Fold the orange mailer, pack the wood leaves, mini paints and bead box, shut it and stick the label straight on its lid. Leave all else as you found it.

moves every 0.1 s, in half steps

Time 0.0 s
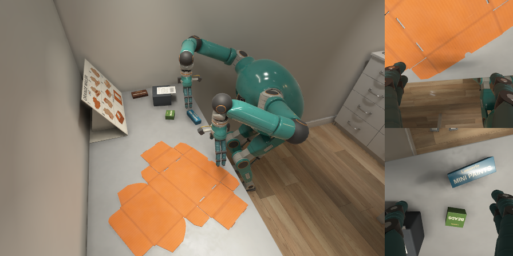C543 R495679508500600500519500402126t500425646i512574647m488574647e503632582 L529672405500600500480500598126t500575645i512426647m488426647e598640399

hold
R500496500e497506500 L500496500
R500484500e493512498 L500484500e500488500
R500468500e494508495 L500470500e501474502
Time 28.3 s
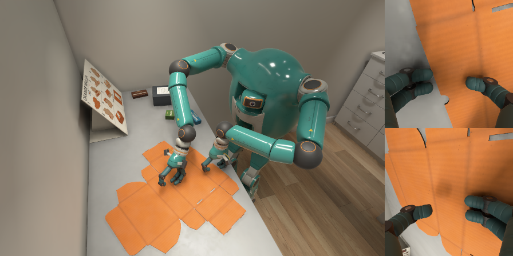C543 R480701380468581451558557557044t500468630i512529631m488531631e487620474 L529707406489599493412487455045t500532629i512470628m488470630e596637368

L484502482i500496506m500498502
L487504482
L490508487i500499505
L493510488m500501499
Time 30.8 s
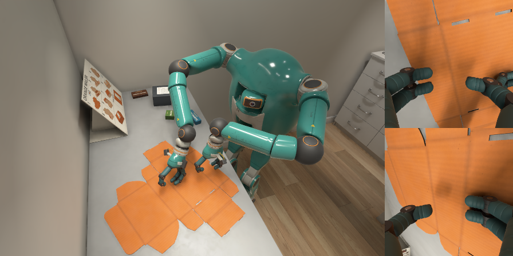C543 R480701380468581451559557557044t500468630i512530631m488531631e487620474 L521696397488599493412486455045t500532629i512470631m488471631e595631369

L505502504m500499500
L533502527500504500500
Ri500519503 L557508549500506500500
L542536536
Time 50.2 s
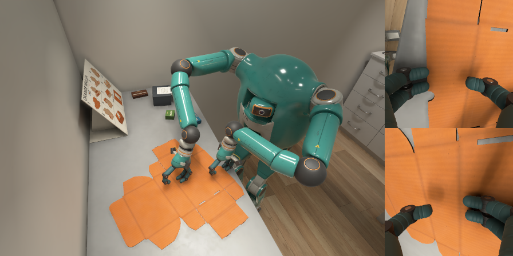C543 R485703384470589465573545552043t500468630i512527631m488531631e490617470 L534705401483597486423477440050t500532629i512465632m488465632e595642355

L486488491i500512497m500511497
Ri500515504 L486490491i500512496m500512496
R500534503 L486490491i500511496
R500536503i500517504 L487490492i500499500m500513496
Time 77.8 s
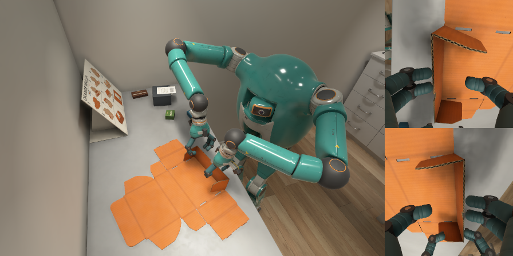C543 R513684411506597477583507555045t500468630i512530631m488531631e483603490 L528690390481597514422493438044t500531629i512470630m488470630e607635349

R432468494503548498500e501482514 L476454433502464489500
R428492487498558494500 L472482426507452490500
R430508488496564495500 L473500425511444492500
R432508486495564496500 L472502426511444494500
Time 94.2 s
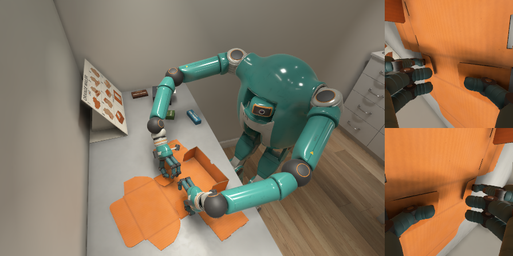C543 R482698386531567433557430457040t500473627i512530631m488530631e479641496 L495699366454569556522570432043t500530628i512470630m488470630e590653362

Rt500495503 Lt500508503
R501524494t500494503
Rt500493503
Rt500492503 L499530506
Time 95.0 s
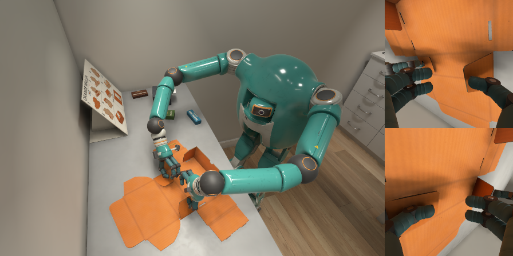C543 R482698385531568433557431456041t500471629i512530631m488530631e479640495 L500685363468588536526545414049t500536631i512470630m488470630e590642358

Rt500489503 L548450511450524483500
L550478553451534495500e530456477
Rt500490502 L550494575453542501500t500498499
L549498578456542501500
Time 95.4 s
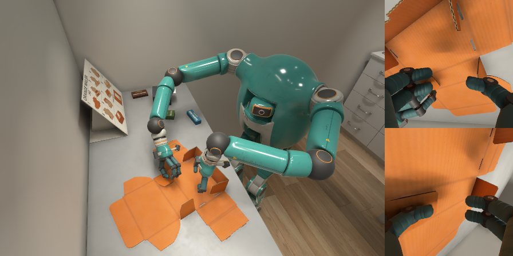C543 R482697385531568433557431456043t500470629i512530631m488530631e479641495 L510680372477597511507513401046t500533630i512470630m488470630e596631353

L527532559472530499500
L499572536490512500500
Rt500491502 L487592520
L486586515
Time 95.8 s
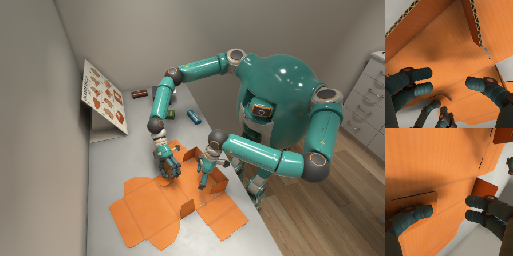C543 R482697385531567433557430456043t500470629i512530631m488530631e479641495 L512691382478597500494499400045t500532629i512470630m488470630e595635354

L490572510
Rt500492502 L494562505
L496548501
R500526500 L496536498e498510504
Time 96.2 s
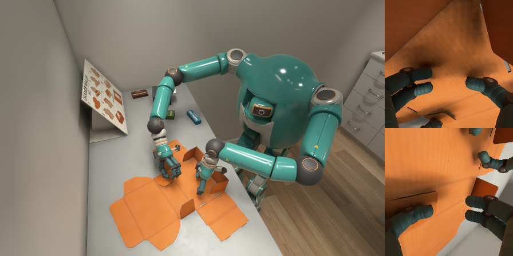C543 R482697385531568433557431456043t500470629i512530631m488530631e479641495 L511705383478597501494499400045t500532629i512470630m488470630e593643356

R499498506509498508500 L498528497
R494464512523496523500 L499526498
R485444516532502526500e502396476 L500528497
R477454525540510523500t500503500 L500534497
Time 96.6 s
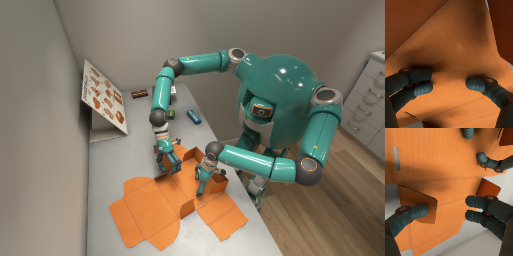C543 R481691388521580444566446447051t500462631i512530631m488530631e479627492 L511707383477597501494500400045t500532629i512470627m488470630e593643357

R469472529546516518500t500506499 L502534499i500499505
R466486528546518515500 Li500499506
R463488528545520513500 L502532496t500499502i500498507
R465488527545520513500 Lt500499503i500498508
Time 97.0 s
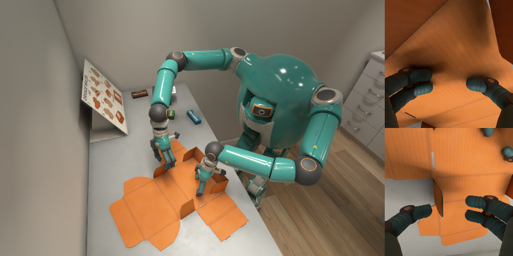C543 R473686396502597477561480423045t500468630i512530631m488530631e483614483 L511708383477597501494500400045t500532628i512470626m488470630e593644357

R476490518532514509500 L502532496499500498500i500497509
Lt500499503i500497509
Lt500499503i500497509
Li500496510
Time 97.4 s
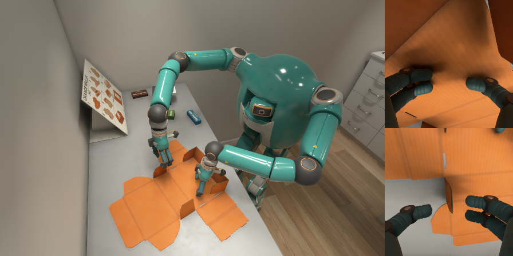C543 R471685398499599486558489419045t500468630i512530631m488530631e486612478 L511708384478597501494500400045t500532629i512471627m488470630e593643357

Lt500498503
Li500495510
R496504495 Li500494510
R494504492 Li500494510
Li500493510
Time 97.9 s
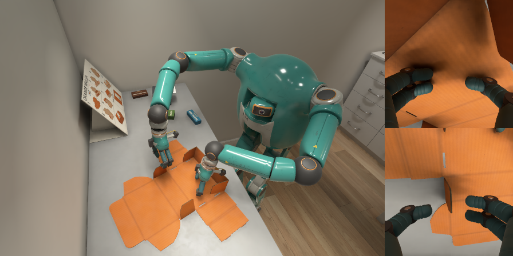C543 R471685398499599486558489419045t500468630i512530631m488530631e486613477 L511707384478597502494500400044t500531630i512471629m488470630e593643357

hold
Li500492510
hold
R496506498t500502500i500496500m500496500
R498526494t500503500i500495500m500495500 Li500491510
R498548491t500505500i500495500m500495500e503518488 Lt500500501
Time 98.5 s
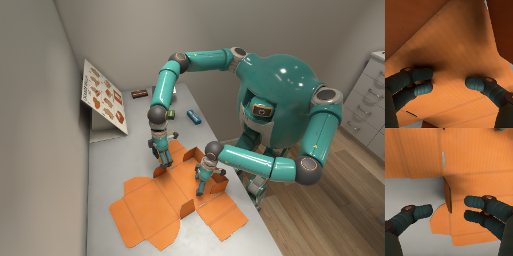C543 R471686398499599486558489419042t500469630i512529631m488528631e486614477 L511707384478597502493501400043t500531630i512471629m488470630e593643357

R498554494t500506500i500495500m500495500
R496546495i500495500m500495500 Li500490510
R498534497t500503500i500495500m500495500
R498522497t500502500i500495500m500495500
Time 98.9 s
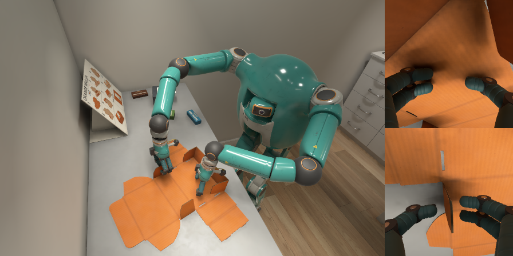C543 R471696397499599486558489419029t500475630i512522631m488522630e486618475 L511707384478598502493501400044t500531630i512471629m488470630e593643357

R496512498t500503500i500495500m500495500
Rt500504500i500495500m500495500 Lt500500501i500489509
Rt500504500i500495500m500495500 Lt500501500
Rt500504499i500495500m500495500 Li500488509
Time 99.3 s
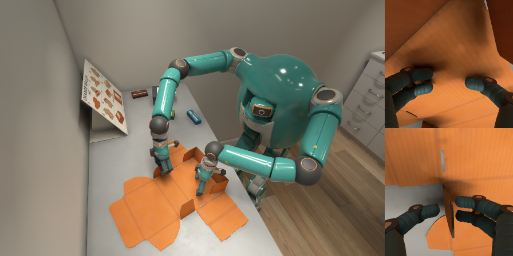C543 R471698397499599486558489419020t500479630i512516631m488516630e486619475 L511707384478598502493501400044t500531630i512471629m488470630e593643357

Rt500504499i500495500m500495500
Rt500504500i500495500m500495500 Li500488510
Rt500504500i500495500m500495500
Rt500504500i500495500m500495500 Li500487510
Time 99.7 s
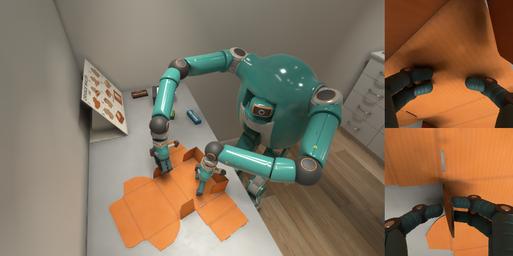C543 R471698397499599486558489419010t500483630i512511631m488511631e486619475 L511707384478598503493501400044t500531630i512471629m488470630e593643357

Rt500505500i500495500m500495500
Rt500505500i500495500m500495500
Rt500505500m500497500
Rt500501499i500499499m500499499
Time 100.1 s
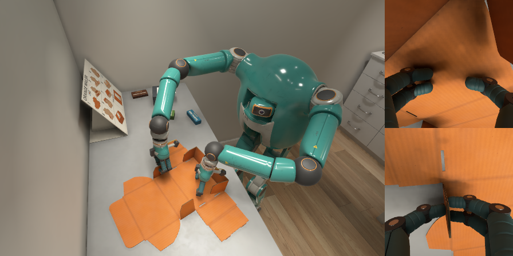C543 R471697397499599486558489419000t500488630i512506631m488506631e486619475 L511707384478598503493501400044t500531629i512471629m488470630e593643357

Rt500505496i500496497m500495497
Rt500509493i500492494m500492494 Li500486509
Rt500510493m500491494
Rt500511493i500491495m500491495
Li500486510
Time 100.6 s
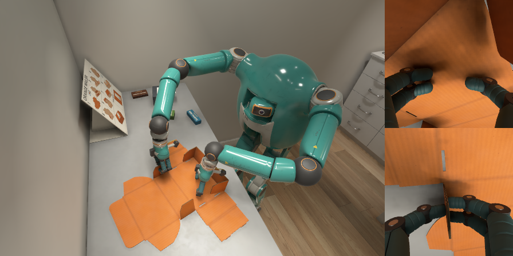C543 R471698397499599486558489419000t500489629i512504630m488505630e486619475 L511707384478598503493501400044t500531629i512471628m488470630e593643357

hold
R502500499500502500500
R506498501500504503500
R513496508498506504500 Li500486510
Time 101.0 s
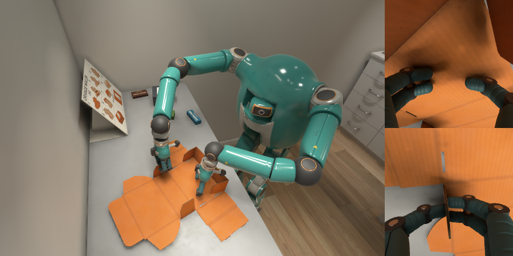C543 R472697397497599486557490418000t500489629i512504630m488504630e486618475 L511707383478598503493501400044t500531629i512470628m488470630e593643357

R522494513496508505500
R530496517498510507500
R536502518497510510500 Lt500502501i500486510
R540510520497510510500e501468512
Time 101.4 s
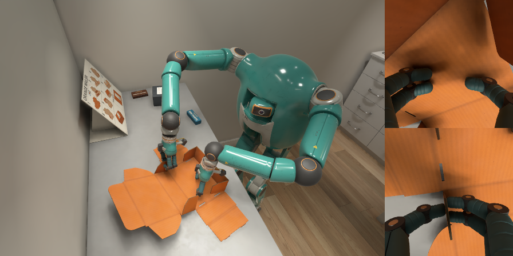C543 R477696401488598483552492415000t500488630i512503631m488505630e485612480 L511707384478598503493501400044t500531629i512470628m488470630e593643357

R543518523496512508500e502472509
R541528524496512508500e502482503
R536536521496512508500
R526538515496510505500 Lt500502501
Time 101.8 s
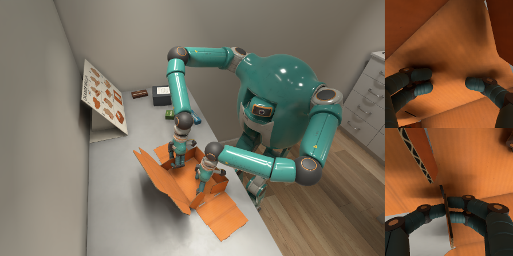C543 R484700405479596480545492411000t500489630i512504631m488504629e486607480 L511707384478598503493501400044t500531629i512470628m488470630e593643357

R518538511498506501500
R510534507500504500500 Li500487510
R504532505m500493498
R498536501 Lt500502501
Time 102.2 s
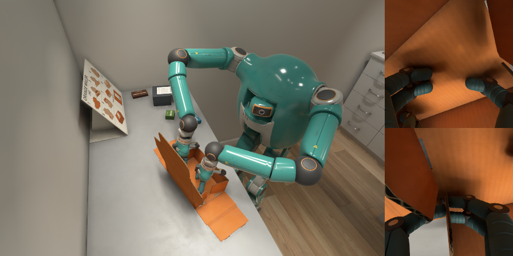C543 R486704406477595480543492410000t500489628i512505631m488505629e486609479 L511707384478598503493501400044t500532629i512470628m488470630e593643357

R496542501
R494542499
R494546499t500510496m500491496
R496546501
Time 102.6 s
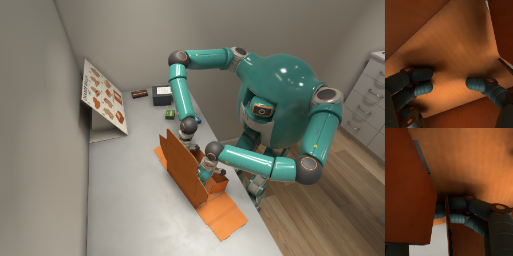C543 R486707405477595479543491410000t500488627i512504627m488504629e486611478 L511707384478597503493501400045t500532629i512471629m488470630e593643357

R495544504
Lt500501502
R495542504
hold
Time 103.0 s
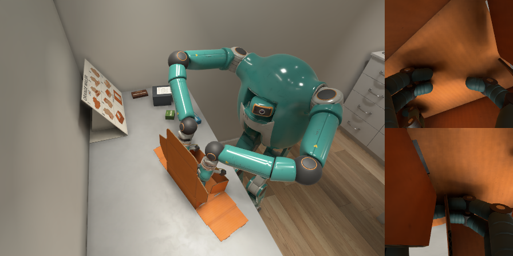C543 R486707405477595479543490410000t500488627i512504627m488503629e486612478 L511707384478597503493501400044t500532629i512471629m488470630e593643357

L502514496
L502474496i500485510
L501436494498496501500t500499500i500485508
L493406490499492506500t500499499i500495501
